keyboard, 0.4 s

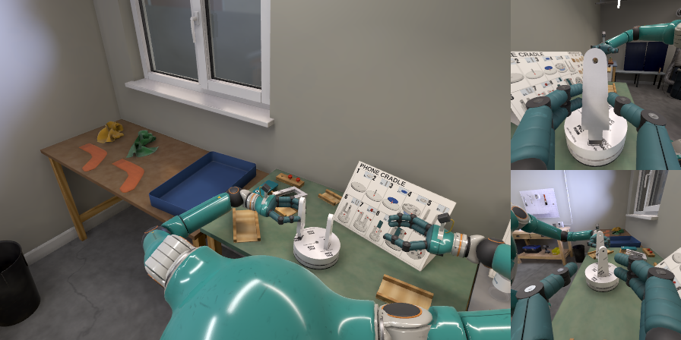R 366 644 728, -87 8 49, 49 -1 87, 53, tips 0 -36 145, 12 35 147, -12 34 147. L 128 709 881, 90 0 -43, -43 5 -90, 31, tips 0 24 145, 12 -24 146, -12 -25 146. Base. Camera 855, -1 52 85, 100 2 0

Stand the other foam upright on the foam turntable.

L> f7 s1 i1 q1 j1 x15
